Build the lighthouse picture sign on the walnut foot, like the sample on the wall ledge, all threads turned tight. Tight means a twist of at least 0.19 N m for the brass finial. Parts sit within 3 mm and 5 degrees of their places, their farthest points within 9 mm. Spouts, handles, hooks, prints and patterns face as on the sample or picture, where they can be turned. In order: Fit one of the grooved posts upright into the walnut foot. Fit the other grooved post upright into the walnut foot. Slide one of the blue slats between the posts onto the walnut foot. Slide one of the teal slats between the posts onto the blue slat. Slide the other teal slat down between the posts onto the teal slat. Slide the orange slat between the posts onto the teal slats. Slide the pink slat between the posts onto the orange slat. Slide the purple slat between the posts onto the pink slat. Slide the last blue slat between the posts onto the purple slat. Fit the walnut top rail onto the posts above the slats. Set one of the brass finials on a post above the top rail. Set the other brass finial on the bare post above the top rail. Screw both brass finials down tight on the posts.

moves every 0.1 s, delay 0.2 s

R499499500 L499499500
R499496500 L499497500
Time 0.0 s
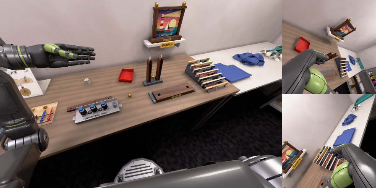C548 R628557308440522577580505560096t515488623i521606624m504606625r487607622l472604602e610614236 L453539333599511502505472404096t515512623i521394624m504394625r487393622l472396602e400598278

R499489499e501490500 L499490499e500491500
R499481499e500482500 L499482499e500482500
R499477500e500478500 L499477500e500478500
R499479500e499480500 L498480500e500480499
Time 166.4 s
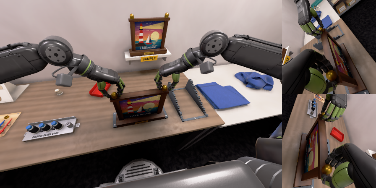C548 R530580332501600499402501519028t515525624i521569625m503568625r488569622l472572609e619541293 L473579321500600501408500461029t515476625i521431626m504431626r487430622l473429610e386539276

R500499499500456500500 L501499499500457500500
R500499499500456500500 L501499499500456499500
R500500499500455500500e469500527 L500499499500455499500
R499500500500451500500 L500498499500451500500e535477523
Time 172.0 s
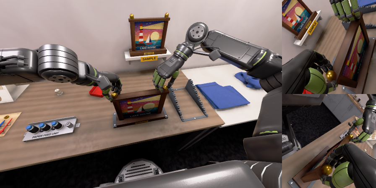C548 R531580332500600498417500444029t515524625i521569625m504569625r488569622l472571609e609546305 L473579321499600501461501408030t515476624i521431626m504431625r487431622l472429610e389527275

R499499499500451500500 L501498499500450500500
R500499499500457500500t500506500i500495500m500495500r500494500l501494500e468497517 L500499499500456500500t500496501i500507500m500505500r500506500l500505499
R500500499500468500500t500500499i500493500m500495500r500494500l501494500e476494511 L500499499500467500500t500496500m500505500r500506500l500506499
R500499499500480499500i500493500m500499500r500494500l500494500e485490505 L500499498500479501500t500501500i500501499m500505500r500506500l500506500
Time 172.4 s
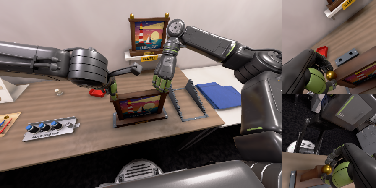C548 R530580332500600499475499403022t515528625i521565626m504565625r488564622l472567609e594544315 L474579321500600502533502406022t515473624i521436626m504435625r488436622l472434610e405520285

R499499498501497499500t499506498i499497499m500499499 L499499498499496501500t500498499i500503499m500501499r500505500l500506500
R499499498501512500500t500515497i499497498m500499499 L499499498499513500500t501491498i500506499m500501499
R499499498500527500500t501520495i499495497m500497498l500499500e518499491 L500499498500527499500t502483496i500509498m500502499
R499499498500538500500t501514497i500495498 L499499498500538500500t501481495i499510497m500504499
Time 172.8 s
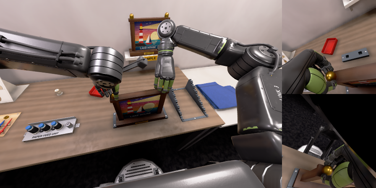C548 R530580332500600499494499400020t515528624i521562626m504563625r488558622l472561609e588542318 L474579321500600501551501414021t515473625i521438626m504437625r488442622l472441609e413517289

R499498498501546500500t501511497i500493498m500495498 L499499498500547500500i499511496m500505498e457523479
R500498498501551500500m500494498 L499499498500552500500t501483495i499512496m500506498r500502500l500501500
R500498499500551500500t502512497 L499499498500550499500
R500498499500547500500t502514496i499492498 L499498499500546499500e472525481
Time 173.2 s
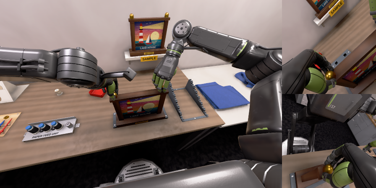C548 R530580332501600500439500421018t515531624i522563625m504565625r488558622l472560609e599542312 L474579321499600501493501400017t516470624i521438626m504437625r487443622l472442609e399523282

R499498499500544500500t503516495i499491497m500493498 L499498499501544499500
R499498499500543501500 L499498500501543499500
R500498499501543501500 L499498500500543500500
R500498498500543500500e515493479 L500499499500544500500
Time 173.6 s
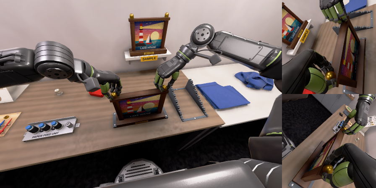C548 R530580332501600499402501480018t515531624i521563625m504564625r488558622l472560609e613542300 L473579321500600501431501428017t516470624i521438626m504437626r487445622l472442609e387534274

R500498498500543500500 L500499499501544500500
R499498499500544500500 L499498499501544500500
R499498499500544500500 L499498499501544500500
R499498499500545500500e493482503 L500498499501545500500
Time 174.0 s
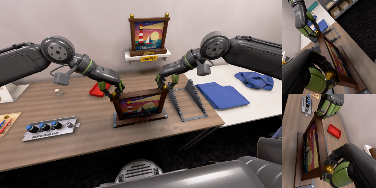C548 R530580332501600499410501543017t515531624i521563625m503564626r488558622l472560609e620540291 L473579321500600501401500485017t516470624i521438626m504437626r487445622l472443609e387543278

R499498499500545500500 L500498499500545501500
R499498499500546500500 L500498499500545501500t500483494
R499498499500546500500 L500499499501545501500e535500526
R499498499500543500500 L500498499501543501500
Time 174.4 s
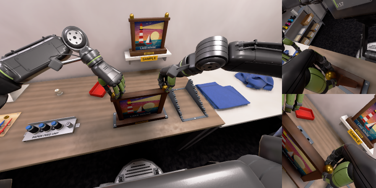C548 R530580332501600499457501590017t515531624i521562625m503564626r488558622l472560609e617534292 L473579321500600501414500551017t516470624i521438626m504437626r487445622l472443609e397548289

R499497499500537500500t501508498i500496499m500497499e467476519 L500498499501537501500t500491498i500506498m500503499
R500497499500527500500t500499500i500499500m500499500 L500498499501527501500t500500501i500501500m500501500e523494512
Rt500498500i500502500m500502500r500502500l500502500 Lt500502500i500498500m500498500r500498500l500498500e509488503
R500498497500496499500t500496500i500504500m500504500r500505500l500505500 L499498498500496501500t500504500i500496500m500495500r500495500l500495500
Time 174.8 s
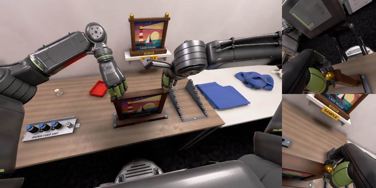C548 R530580332500600499515501599018t515531624i521563625m503565626r488558622l472560609e604524300 L473579321501600501457499590018t516471624i522438626m503437626r487445622l472443609e410549298

R499498498500480500500t500495500i500506500m500505500r500510500l499511500 L499499498500480500500t499505499i500492499m500493499r500487500l500489500e485494491
R499500498499467500500m500504500r500510500l500509500 L499500498500467500500r500487500l500489500
R500500498500460500500t500498500m501501499 L499499499500459500500t499501500i499497500m501498500r500491500l500492500
R500499499500456500500e531524479 L499499499500456499500l500496500
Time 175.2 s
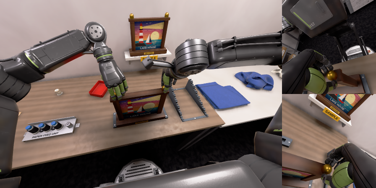C548 R530580332501600499500501600028t515526624i522568626m503569626r488565622l472568610e605524300 L473578321500600501445499583028t516475624i522432625m503432625r487436622l472435609e409545298

R500499499500455500500 L499499499501455499500
R500499499500455501500 L499499499501456499500
R500499499500455501500 L499499498500456499500
R500499500501456500500 L500499498500456499500
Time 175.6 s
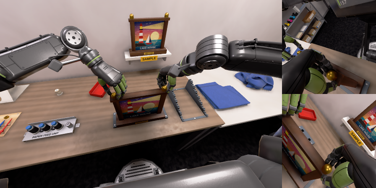C548 R530580332501600498439502579030t515525624i522569626m504569625r488569622l472571609e617534292 L473579321499600502405499531030t515476625i521431626m504431626r487430622l472429609e396545288

R500499500501456500500 L500499499500456499500
R500499499500456500500 L500499499500456499500
R500499499500457500500 L500499498499457499500
R500499499500457500500 L500499498499458499500e503476493
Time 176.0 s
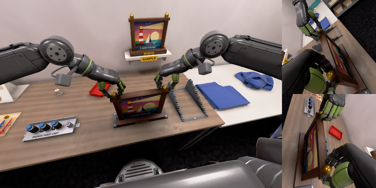C548 R530580332501600499403501524030t515525624i522569626m504569625r488569622l472571609e620541292 L473579322499600502406500465030t515476625i521431626m504431626r487430622l472429609e387541277

R500500499500456500500 L500499499500457500500
R500500499500456500500 L501499499500456500500
R500500499500455500500e470499527 L501499499500455500500e522487519
R500499499500451500500 L501499500500451500500e530490528
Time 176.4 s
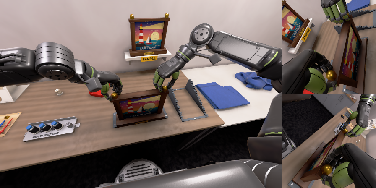C548 R530580332501600499408500460030t515525624i522569626m504569625r488569622l472571609e612543301 L473579321499600501446501416030t515476625i521431626m504431626r487430622l472429609e387531274

R499498499500448500500t500506500i499494500m500496500r500494500l500495500 L501499499500447499500t500494500i500506500m500505500r500506500l500505500
R499499499500451500500 L500498499500450499500
R500499499500458500500t500506500i500494500m500496500r500494500l500495500e468498517 L500499499500457500500t500494500i500507500m500506500r500506500l501505500e540482519
R500499499501468500500t500499500i500499500m500496501r500494500l500494500 L500499499500467501500t500500499i500502500m500506500r500506500l501505500
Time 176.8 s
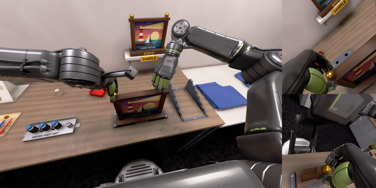C548 R530580332500600499460499408025t515527625i521566626m504567625r488567622l472569609e598543313 L474579321501600502517502402025t515473625i521434626m504433626r487433622l472431609e400524283

R499499498501478499500m500496500r500494500l500494500 L500499498500478501500m500506499r500506500l500505500
R499499498500489499500t500504499i500496499m500500499r500496500 L499499498500489500500t501492498i500505498m500502498r500505499l500506500
Rt500513497i500493498m500500499 Lt502484496i500508497m500501498
Li500507498
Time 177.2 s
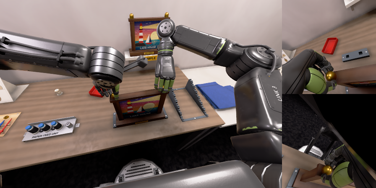C548 R530580332500600499502499400022t515527625i521564626m504563626r488559622l472561610e587543318 L474579321500600502557502418021t514474624i521437626m504438626r487441622l472438609e413518290

Rt500513496i500493498m500498499 Li500508498m500503499
Ri499492498 Lt501488497m500504499
R500499499501502500500t501512497m500497499e501496499 L500498499500501500500t501488497
R499499499501508500500 L500499499500508500500t502487497i499509497
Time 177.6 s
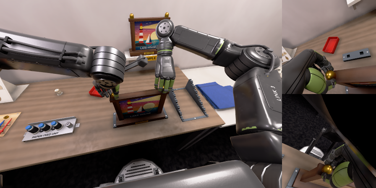C548 R530580332501600498503498400019t515530624i521564626m504565625r488558622l472560609e587543318 L474579321500600502558501419019t515470624i522437626m504436625r487442621l473441609e414518290

R499499498500516500500 L499499498500516500500
R499499498500527500500 L498499498500527500500m500505498
R499499498500538500500e527501486 L498499498500538500500t500486496i499510497
R499500498501547500500 L499499498500547500500t500485496
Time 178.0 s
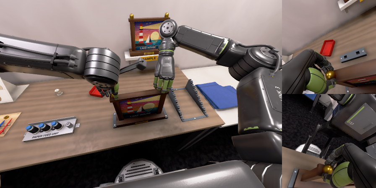C548 R530580332501600499485499401019t514530624i521564626m504565625r488558622l472560609e589542317 L474579321500600501543501410018t516470624i521437626m504436625r487442621l473441609e411519289

R500499498501551500500e538499474 L499499498500552500500t500484495i499511497e457526474
R500499498500550500500t503515496i500491497m500496499 L499499498500551500500
R500499499500548500500t503516495i500490497 L499499499500548499500t499484495
R499499500500546501500t503517495i500489497m500495498e527497473 L499499500500545499500m501505498
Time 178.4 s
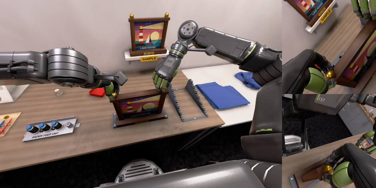C548 R530580332501600499424500435019t514530624i521563626m504565625r488558622l472560609e603542309 L473579321499600501473501404018t516469624i521437626m504437625r487442621l473441609e394528280

R499499499500545501500 L499499500501545499500
R500499499501544500500t504516495 L499498499501544499500
R500499499500544500500e514491479 L499498499500544500500
R499499498500544500500 L500499500500545500500
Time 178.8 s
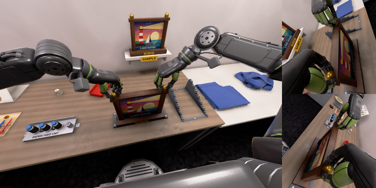C548 R530580332501600499400501498018t514531624i522563626m504565625r488558622l472560609e616541297 L473579321500600501418501443018t515469624i521437626m504436625r487442621l473441609e385538275

R499499498500543500500 L500499500501544500500
R499499499500543500500 L500498499501543500500
R499499499500543500500e493483503 L500498499501543501500
R499499499500544500500 L500499499500544501500
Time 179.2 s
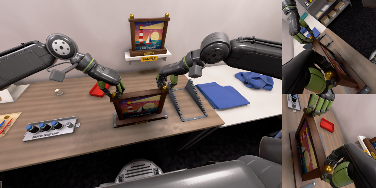C548 R530580332501600499420502560018t515531624i522563626m504565625r488558622l472560609e620538290 L473579321500600501400500505018t515469624i521437626m504436625r487442621l473441609e389547281

R500499499500546500500 L500499499500545501500
R500499500500545500500e470472520 L500498499501545501500e534499525
R499498500500543500500t503515495 L500498499501543501500t499485495
R499498499501536500500t501507498i499495498m500498499 L500498499500536501500t500493498i500505498m500503499
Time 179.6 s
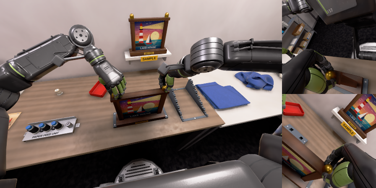C548 R530580332501600499475502597018t515531624i522563626m504565625r488558622l472560609e614529294 L473579321500600501425500566018t515469624i521437626m504436625r487442621l473441609e401550293

R499498498501526500500t500499500i500501500m500501500 L500498499500526501500t500501500i500499500m500499500e522492511
R499498498500511500500t500498500i500503500m500502500r500503500l500503500 L500498498501510501500t500502500i500497500m500497500r500497500l500497500e507487502
R500498498500494500500t500496500i500504500m500504500r500505500l500505500 L499498498501494501500t500504500i500496500m500495500r500495500l500495500
R500499498500478500500t500496500i500504500m500504500r500505500l500505500e520510490 L499499498500478500500t499505500i500494500m500495500r500489500l499489500e484496490
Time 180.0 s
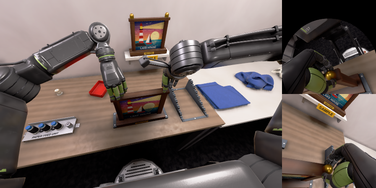C548 R530580332501600499521500598021t515529624i522564626m504566625r488558622l472560609e601520300 L473579321500600501463499593020t516471624i521436626m504435626r487442621l473441609e413549299

R500500498499466500500t500497500m500502500 L500500498500466500500i500496500m500498500l500491500
R500499499500459500500i500503500m500499500r500504500l500504500 L499500499500459500500t500501500i500499500l500493500
R500499499500456500500i500501500m500499500r500506500l500506500 L499500499500456499500
R500499499500455500500i499500500 L499499499501455499500l500499500
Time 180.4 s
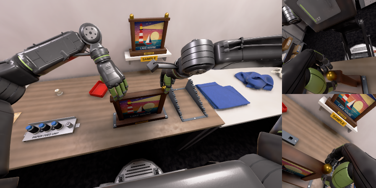C548 R530580332501600498484502599029t515526624i522568626m504570625r488564622l472566609e608524297 L473579321499600501432499573030t515476624i521430626m504431626r487432621l472430609e406546296

R500499499500455501500e516520487 L499498499501456499500
R500499499500457501500 L499499498500457499500
R500499499501457500500e503517503 L500499498500457499500
R500499500501455500500e497523513 L500499499500455499500
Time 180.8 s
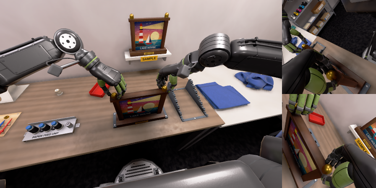C548 R530580332501600498426502567029t515525624i521569626m504569625r488569622l472571609e619535290 L473579321499600502401499514029t515475624i521431626m504431625r487431621l472429609e392546285

R500500500500455500500e491524520 L500499499500455499500
R500500499500455500500 L500499499499456499500
R500499499500456500500 L500498498499458499500
R500499499500457500500 L500499498500457500500
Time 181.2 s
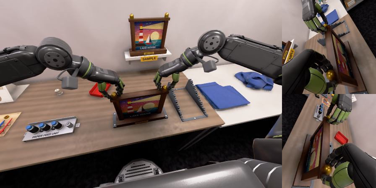C548 R530580332501600499400501506029t515525624i521569626m504569625r488569622l472571609e618544295 L473579321499600502414500449029t515475624i521431626m504431625r487431621l472429609e385539275

R500499499500457500500 L501499499500456500500
R500499499500455500500 L501499500500455500500e523487521
R500500499500450500500e464494527 L501499499500450500500
R499500500500448500500t500505500i500493499m500495500r500494500l500495500 L500499499500447499500t500495500i500507500m500505500r500504500l500505500e540482529
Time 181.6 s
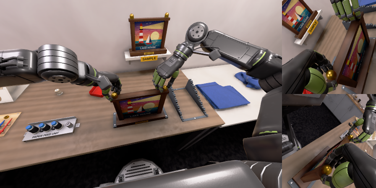C548 R530580332501600499417500444029t515525624i521569626m504569625r488569622l472571609e609547305 L473579321499600501463501407029t515475624i521431626m504431625r487431621l472429609e389530276

R500499499501452500500 L500498500500451500500
R500499498501459500500t500505500i500494500m500495500r500494500l500495500e470499516 L500499499500458500500i500507499m500505500r500504500l500505500
R499498498500469499500t500499500i500501500m500495500r500494499l500494500e477493510 L500499498500468500500t500501500i500502499m500506500r500504500l500505500
R499499499500481499500t500501500i500499500m501500500l500494500e485488505 L500499498500481500500r500504500l500505500e520488505
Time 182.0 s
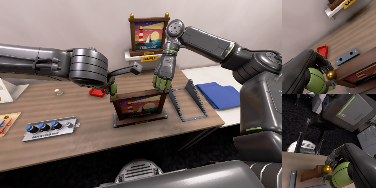C548 R530580332500600499477499403022t515528625i521564625m504564625r488564622l472567610e594545315 L473579321500600501534501406022t515472625i521436626m504435626r487434621l472433609e404523286

R499499499500498500500t500508498i500496499m500499499e497487499 L499499498500498500500t501494499i499504499m500501499r500507500l500506500
R499499498501514500500t501514496i500493498m500499498 L499499498500514500500t502486497i499507499m500500499
R500499498501528499500t501511497i500494498m500498499 L499499498500528500500t502484496i500507498m500501498
R500498499500539499500t502511497i499494498m500496499 L500499499500539500500t500486497i500509498m500503499r500502500l500502500
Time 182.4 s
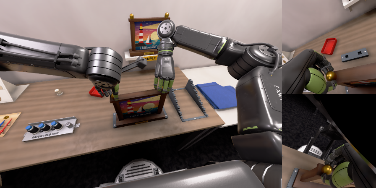C548 R530580332500600499494499400020t515529624i521564626m504564625r488559621l472561610e588541318 L473579321500600502550501414020t515473625i521438625m504437626r487441621l472439609e412519289

R500498499500548500500t502511497i499493498 L500499499500548500500t499488497i500511497m500505498e458521477
R500498498501552500500 L499498498500552500500t499486496
R500498498501551500500t502513497i499492498 L499498497500551500500t500484495i499512496m501505498
R499498498501547501500t503515495i499491497m501495498 L499498499501547499500
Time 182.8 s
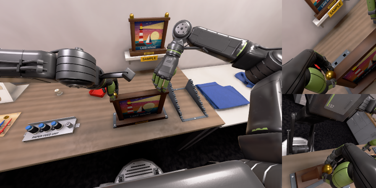C548 R530580332501600499437500423019t514530624i521564625m504564625r488559621l472561610e599542312 L474579321500600501491501400018t516470624i522438626m504437625r487443621l472442609e398525282

R499498498501545501500t503516495e527498473 L499498500501545499500m501506498
R500498499500543500500t502512497i500492498m500496499 L499498500501543499500
R500498499500542500500 L499498499500542500500e498512502
R499498498500543501500t502510497i500493498 L499498499500543500500
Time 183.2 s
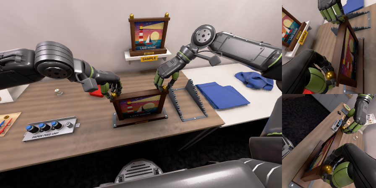C548 R530580332501600499401501483018t515530624i521564625m504564625r488559621l472561610e614542300 L473579321499600501428500431017t516470624i522438626m504437625r487444621l472442609e386537275

R499498498500544501500t502511497e510490483 L499498499501544500500
R499498499500544500500t502513496i499492497m501496498 L500498499501545500500
R499498499500544500500t502515496i499491497 L500498499501545500500e520512525
R499498499500545500500i499490497m501495497 L499498500500545500500
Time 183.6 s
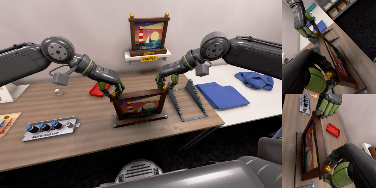C548 R530580332501600499411501546019t515530624i522564625m503564625r488559621l472561610e620540291 L473579321500600501401500489017t516470624i522438626m504437626r487444621l472442609e387543278

R499498499500546500500m500495498 L499498499500545501500e530504528
R499498499500546500500 L500498499501546501500
R499498499501545500500 L500498499501544500500
R499498499501543500500t503513496i499491497e464472522 L500498499500542500500t499485495i499511496m500505498e534499522
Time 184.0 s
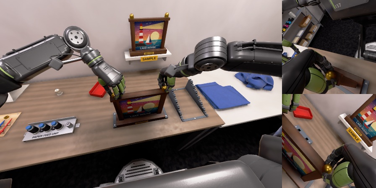C548 R530581332501600498460502592018t515530624i521564625m504564625r488559621l472561610e617533292 L473579321500600501416499554017t516470624i522438626m504437626r487444621l472442609e397547289

R499498499500535500500t501506498i500496499m500498499 L499498499500535501500t500493498i499505498m500502499
R499498499500525500500t500499500i500501500m500501500 L499498498501525501500t500501500i500499500m500499500e520493510
R500498498500509500500t500498500i500503500m500503500r500503500l500503500 L500498498501509501500t500502500i500497500m500497500r500497500l500497500e507489502
R500498498500492500500t500496500i500505500m500504500r500505500l500505500 L500498498500492501500t500504500i500496500m500495500r500495500l500495500
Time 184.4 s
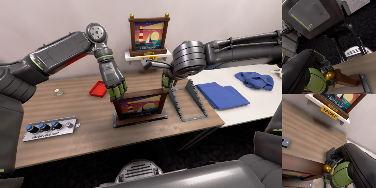C548 R530581332500600499516501599019t515530624i522564625m503564625r488559621l472561610e604522300 L473579321501600501459500591018t516471624i521437626m504437626r487444621l472442609e410548298

R500498498500477500500i500503500 L500499498500477500500t499505500i500493500m500494500r500490500l499488500e483495490
R500500498500466500500i500501500r500504500l500504500 L500500499500465500500t499503500m500497500r500490500l500491500
R500499499500459500500r500506500l500507500 L499499499501458500500i500498500l501492500
R500499499500455500500e529526479 L499499499501455499500l501497500
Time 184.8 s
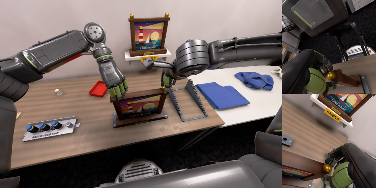C548 R530580332501600499498501600027t514526624i522568625m503568625r488564621l472565610e605524300 L473579321500600501443499582029t515475624i521431626m504431626r487436621l471434609e409545297

R500499499500454500500 L499499498500455499500
R500499498500455501500t501499500i500501500 L499499498500455499500
R500499499500455501500 L499499499500455499500t500499500
R500499500500456500500 L499499499500456499500
